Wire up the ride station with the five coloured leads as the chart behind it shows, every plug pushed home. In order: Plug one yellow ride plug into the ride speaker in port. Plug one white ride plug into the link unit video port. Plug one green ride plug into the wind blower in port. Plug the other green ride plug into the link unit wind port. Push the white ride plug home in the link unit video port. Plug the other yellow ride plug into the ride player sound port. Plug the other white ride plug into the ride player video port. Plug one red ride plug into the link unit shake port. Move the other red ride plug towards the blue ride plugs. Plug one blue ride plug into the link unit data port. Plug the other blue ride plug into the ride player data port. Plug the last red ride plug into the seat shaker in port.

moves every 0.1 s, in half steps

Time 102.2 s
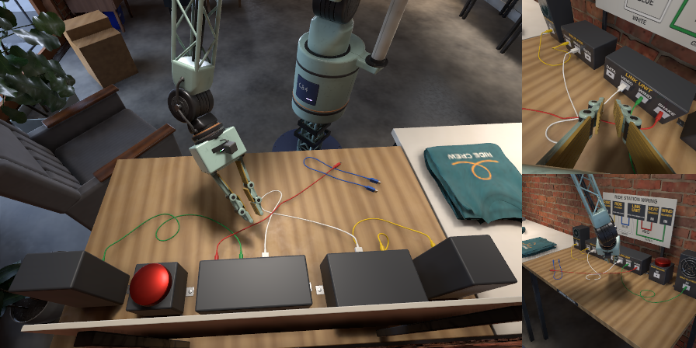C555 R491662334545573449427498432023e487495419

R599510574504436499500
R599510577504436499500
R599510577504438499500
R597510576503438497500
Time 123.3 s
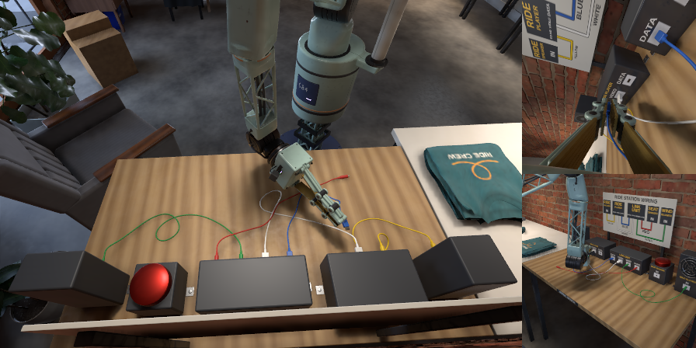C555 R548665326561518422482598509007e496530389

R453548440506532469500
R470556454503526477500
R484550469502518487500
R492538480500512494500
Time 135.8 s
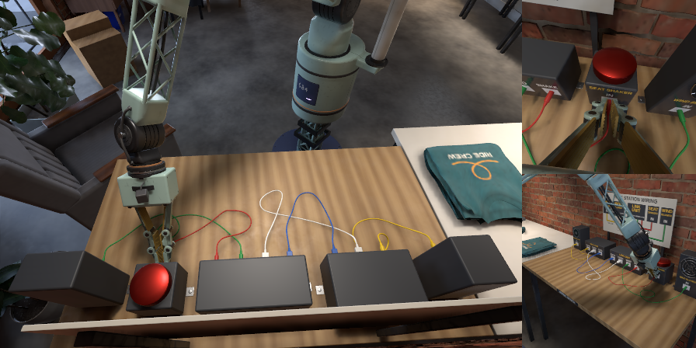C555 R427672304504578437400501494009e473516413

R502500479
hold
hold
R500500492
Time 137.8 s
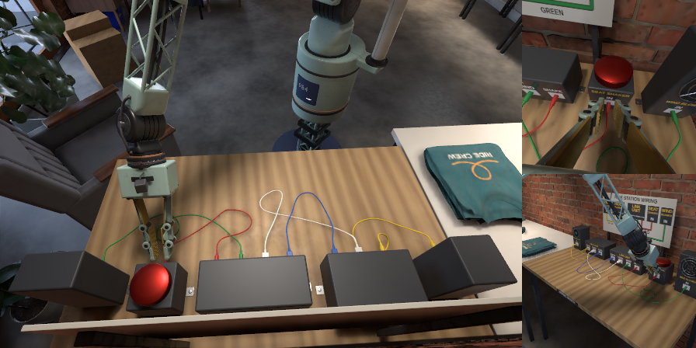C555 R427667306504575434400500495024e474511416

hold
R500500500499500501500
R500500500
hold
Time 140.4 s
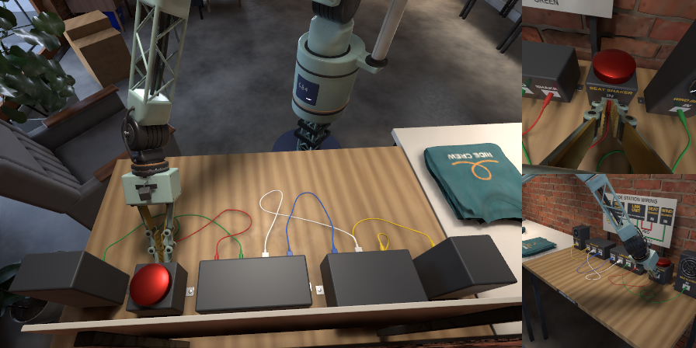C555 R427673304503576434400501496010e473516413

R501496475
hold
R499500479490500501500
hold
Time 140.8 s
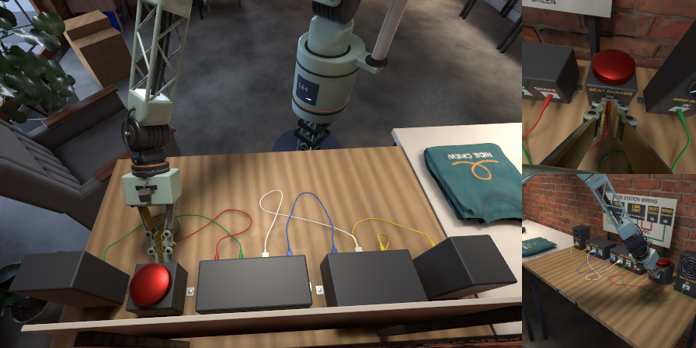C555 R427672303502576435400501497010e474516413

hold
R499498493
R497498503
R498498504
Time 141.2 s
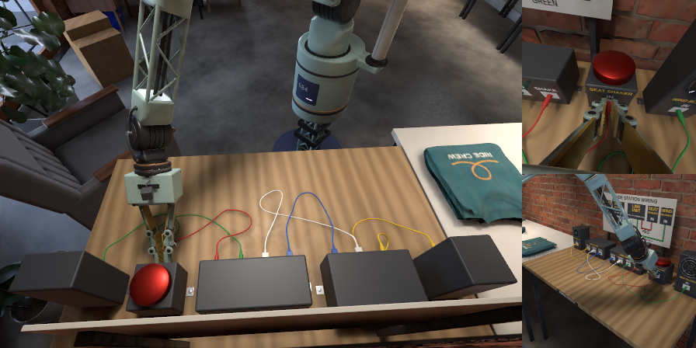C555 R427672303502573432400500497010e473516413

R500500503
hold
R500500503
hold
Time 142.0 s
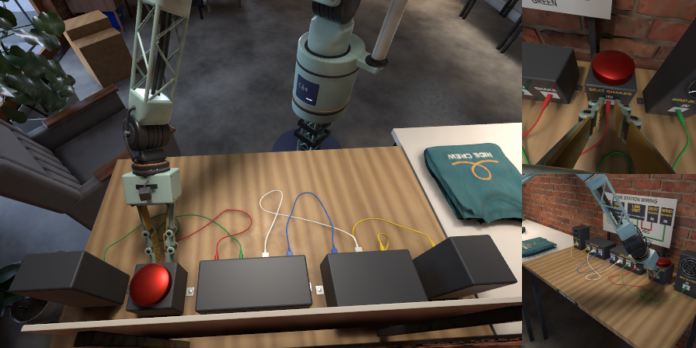C555 R427672303502574433400500497023e473516413

hold
hold
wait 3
R501492504
R501480510
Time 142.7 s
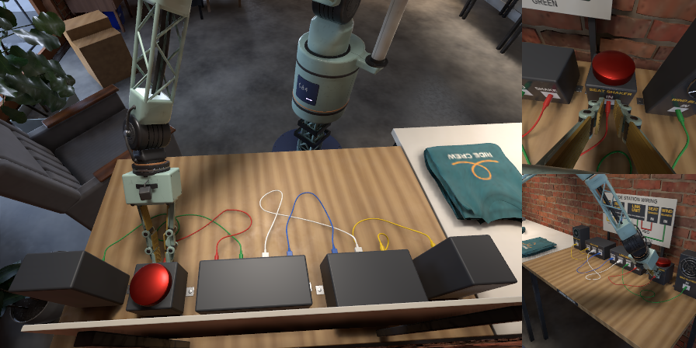C555 R427671304502574433400500497023e473515413

R500462523
R498448535503500500540
R502440545504498499540
R509444550504498499540
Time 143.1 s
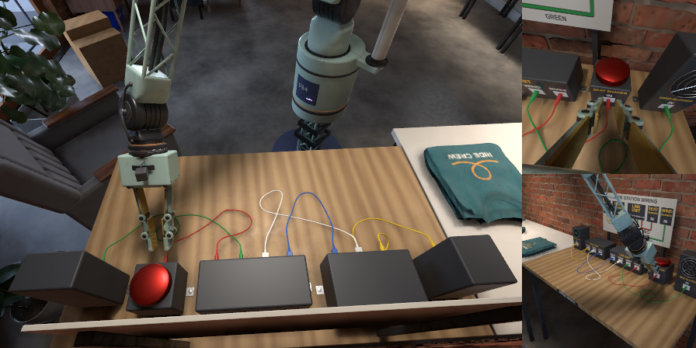C555 R427660311502575434400500497035e476506419

R516454548506498500540
R524460549507498499540
R532464547507498499540
R533468549507498499540
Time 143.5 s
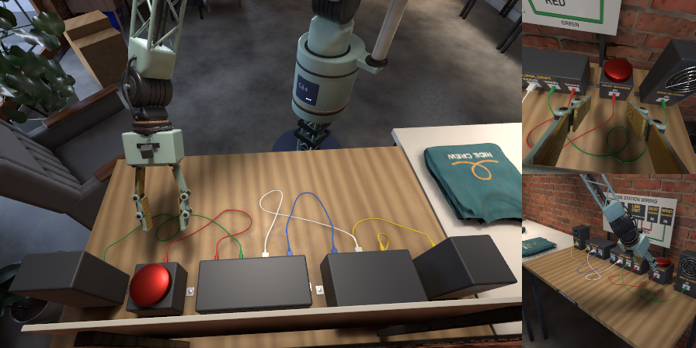C555 R432652322501577436400499497092e480494427

R534466547507498499540
R534468545507498499540
R536468546506498497540
R536468546506498497540
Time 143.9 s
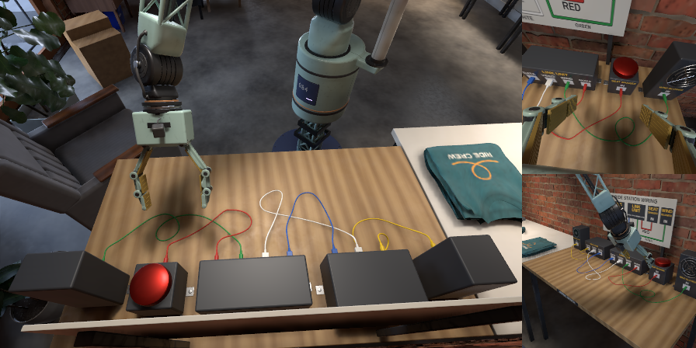C555 R439645331502579438400499497150e486484433

R532470545506496497533
R530472540507496499500
R523482530
R517488517
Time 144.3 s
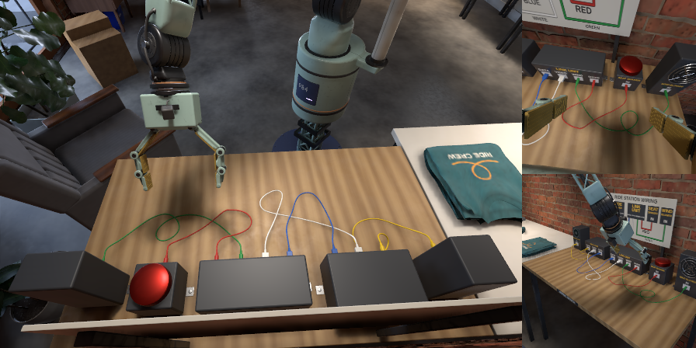C555 R445639339502580440400499495175e491476439

R508496509
hold
hold
hold
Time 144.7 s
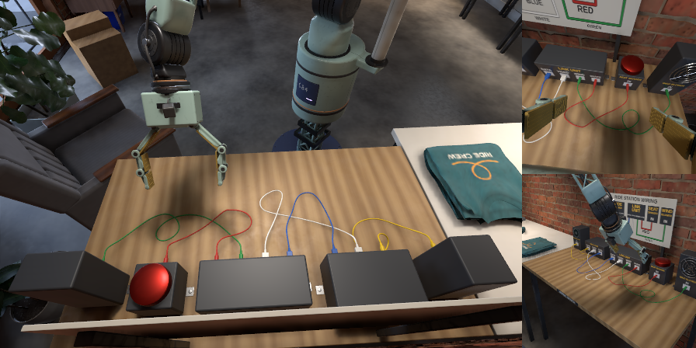C555 R445639340503581441400500495175e492476440

hold
hold
hold
hold
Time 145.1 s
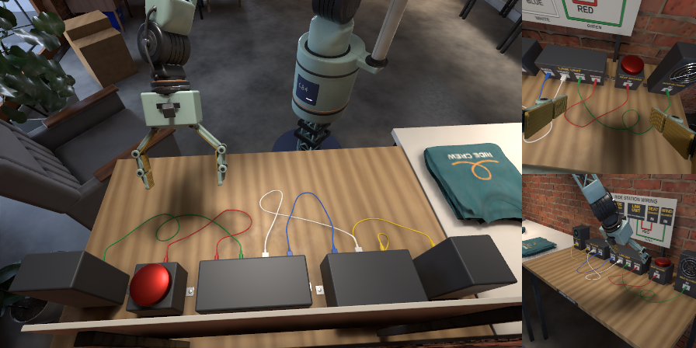C555 R445639340503581441400500495175e492476440

hold
hold
hold
hold
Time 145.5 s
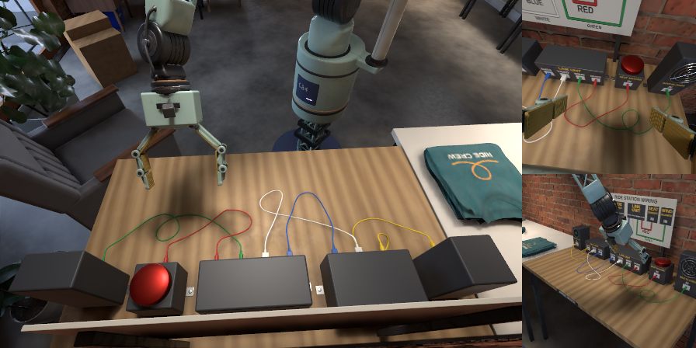C555 R445639340503581441400500495175e492476440

done
